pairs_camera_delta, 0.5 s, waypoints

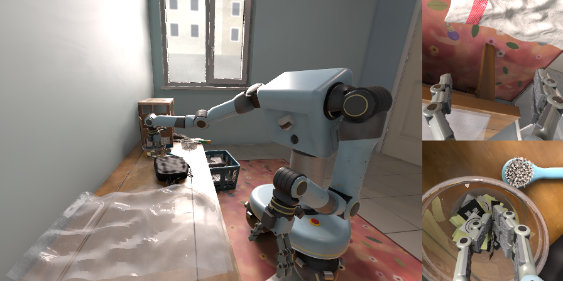R -355 80 1256, 6 89 44, 87 17 -46, 2. L 155 331 535, -24 96 16, 45 25 -86, 104. Camera 850, 1 -96 -28

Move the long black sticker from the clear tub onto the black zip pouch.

R: position x=+0 y=-17 z=-3 rotation rx=+0.0 ry=+0.0 rz=+0.1 grip=-2 | L: position x=+0 y=+0 z=+0
